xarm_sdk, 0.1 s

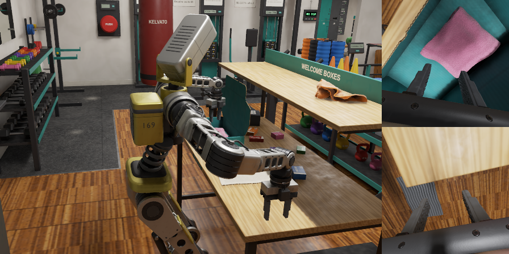R 316 -383 82, 0 0 -100, 100 0 0, 59. L 384 533 125, -1 0 -100, 88 48 -1, 51. Base. Camera -219 -1322 750, 23 92 -33, 97 -24 2
right.set_servo_cartesian([315.9, -383.5, 82.3, -179.9, 0.0, 90.0])
right.set_gripper_position(459)
left.set_servo_cartesian([384.2, 533.4, 124.8, -179.7, -0.2, 118.6])
left.set_gripper_position(393)
base.move(0.0, 0.0, 0.0)

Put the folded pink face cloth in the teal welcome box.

left.set_servo_cartesian([389.3, 528.5, 110.8, -179.7, -0.2, 110.1])
left.set_gripper_position(389)
base.move(-0.1, 0.0, 0.0)
